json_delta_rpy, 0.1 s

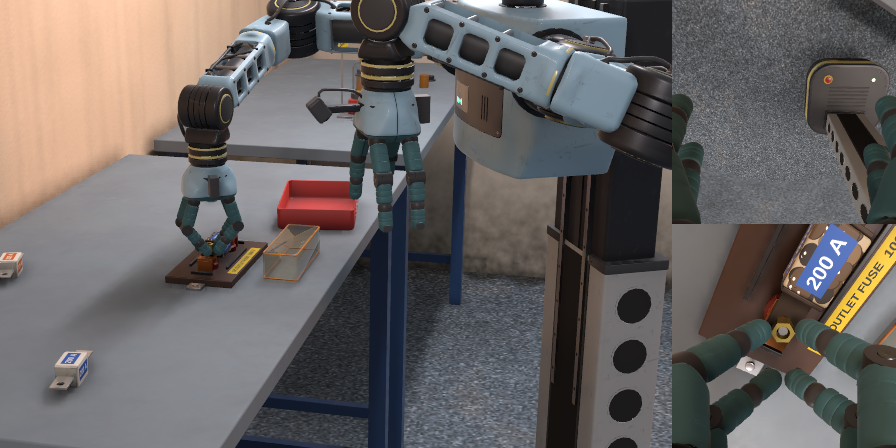R 503 -131 906, 0 0 -100, -100 -5 0, 14, tips 18 -15 131, 19 15 131, -19 8 128, -19 -9 129. L 362 360 1106, 0 0 -100, 0 -100 0, 112, tips 19 66 131, 19 -66 131, -19 -66 131, -19 66 131. Base. Camera 710 1543 1466, -23 -93 -30, -97 24 0

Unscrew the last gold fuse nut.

{"right": {"position": {"x": 3.3, "y": -1.9, "z": 0.5}, "rotation": {"roll": 0.0, "pitch": 0.1, "yaw": -13.0}}}
